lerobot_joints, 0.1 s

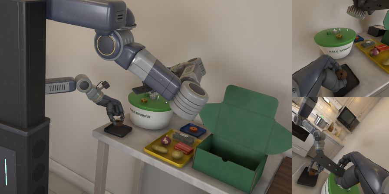R joints 93 67 -91 99 127 -69 -76, 392 -249 1052, 13 41 -90, 29 85 43, 27, tips 15 25 124, 24 68 125, 6 67 125, -10 43 56, -22 41 51. L joints 28 5 -76 94 7 -48 42, 360 -136 869, -15 -50 -85, -96 29 0, 17, tips 15 -25 124, 15 -69 125, 6 -45 63, -10 -42 56, -22 -42 51. Torso joints 668. Base. Camera -841 -644 1518, 88 29 -37, 36 -93 12
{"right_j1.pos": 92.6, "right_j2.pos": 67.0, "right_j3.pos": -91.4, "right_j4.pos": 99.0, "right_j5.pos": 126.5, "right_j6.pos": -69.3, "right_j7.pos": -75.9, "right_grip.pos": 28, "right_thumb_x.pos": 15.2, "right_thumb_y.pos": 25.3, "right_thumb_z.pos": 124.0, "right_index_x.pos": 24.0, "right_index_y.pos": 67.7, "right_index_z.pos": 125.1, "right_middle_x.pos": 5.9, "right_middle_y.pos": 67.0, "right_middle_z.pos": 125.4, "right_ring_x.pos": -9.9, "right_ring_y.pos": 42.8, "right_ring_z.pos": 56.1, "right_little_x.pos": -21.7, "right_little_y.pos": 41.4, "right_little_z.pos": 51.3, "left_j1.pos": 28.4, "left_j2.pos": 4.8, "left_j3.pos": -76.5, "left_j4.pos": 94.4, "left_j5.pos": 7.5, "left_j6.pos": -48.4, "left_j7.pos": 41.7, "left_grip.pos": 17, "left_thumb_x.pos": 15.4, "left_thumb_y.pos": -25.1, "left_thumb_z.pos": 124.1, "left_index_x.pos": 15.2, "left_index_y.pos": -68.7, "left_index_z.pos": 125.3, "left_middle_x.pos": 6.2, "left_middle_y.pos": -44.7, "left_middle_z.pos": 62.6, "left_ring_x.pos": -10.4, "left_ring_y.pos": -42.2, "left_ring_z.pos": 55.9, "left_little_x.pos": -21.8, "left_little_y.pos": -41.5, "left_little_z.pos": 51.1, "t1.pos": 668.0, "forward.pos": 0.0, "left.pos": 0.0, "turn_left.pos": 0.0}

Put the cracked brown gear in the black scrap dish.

{"right_j1.pos": 92.6, "right_j2.pos": 67.1, "right_j3.pos": -91.4, "right_j4.pos": 99.0, "right_j5.pos": 126.5, "right_j6.pos": -69.3, "right_j7.pos": -75.8, "right_grip.pos": 13, "right_thumb_x.pos": 15.5, "right_thumb_y.pos": 41.3, "right_thumb_z.pos": 120.0, "right_index_x.pos": 23.3, "right_index_y.pos": 61.7, "right_index_z.pos": 123.8, "right_middle_x.pos": 5.4, "right_middle_y.pos": 58.0, "right_middle_z.pos": 122.6, "right_ring_x.pos": -10.0, "right_ring_y.pos": 43.0, "right_ring_z.pos": 56.0, "right_little_x.pos": -21.2, "right_little_y.pos": 41.1, "right_little_z.pos": 52.0, "left_j1.pos": 28.6, "left_j2.pos": 4.5, "left_j3.pos": -76.4, "left_j4.pos": 93.2, "left_j5.pos": 7.6, "left_j6.pos": -47.1, "left_j7.pos": 41.1, "left_grip.pos": 2, "left_thumb_x.pos": 16.7, "left_thumb_y.pos": -38.3, "left_thumb_z.pos": 121.0, "left_index_x.pos": 17.2, "left_index_y.pos": -54.5, "left_index_z.pos": 121.6, "left_middle_x.pos": 6.3, "left_middle_y.pos": -44.7, "left_middle_z.pos": 62.6, "left_ring_x.pos": -10.6, "left_ring_y.pos": -42.4, "left_ring_z.pos": 55.6, "left_little_x.pos": -21.3, "left_little_y.pos": -41.2, "left_little_z.pos": 51.7, "t1.pos": 668.0, "forward.pos": 0.0, "left.pos": 0.0, "turn_left.pos": 0.0}
